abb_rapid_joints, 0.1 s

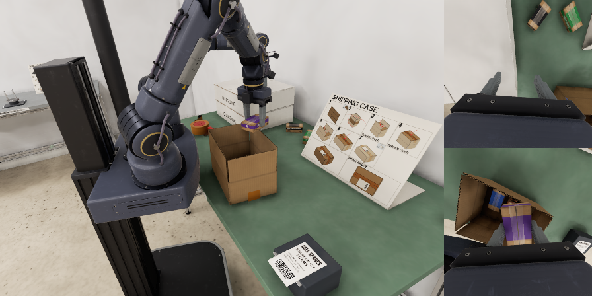R joints -23 39 17 101 -32 58 22, 396 16 264, 0 0 -100, 61 -80 0, 53. L joints 50 53 59 62 -63 86 9, 549 455 251, 0 0 -100, 12 -99 0, 71. Torso joints 585. Base. Camera 184 -799 621, 9 87 -48, 98 -15 -9
T_ROB_R: MoveAbsJ [-23.1,39.1,17.4,101.3,-31.8,58.2,21.7], vmax, fine, tool0;
T_ROB_R: g_MoveTo 53.0;
T_ROB_L: MoveAbsJ [49.5,52.8,59.4,62.3,-63.5,85.7,8.8], vmax, fine, tool0;
T_ROB_L: g_MoveTo 71.1;
Set_torso [585.3];
Set_base [0.0,0.0,0.0];

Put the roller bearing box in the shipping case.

T_ROB_R: MoveAbsJ [-23.3,39.1,17.4,101.2,-31.8,58.3,21.8], vmax, fine, tool0;
T_ROB_R: g_MoveTo 44.2;
T_ROB_L: MoveAbsJ [49.5,52.9,59.4,62.2,-63.5,85.7,8.7], vmax, fine, tool0;
Set_base [-0.2,3.9,-0.4];
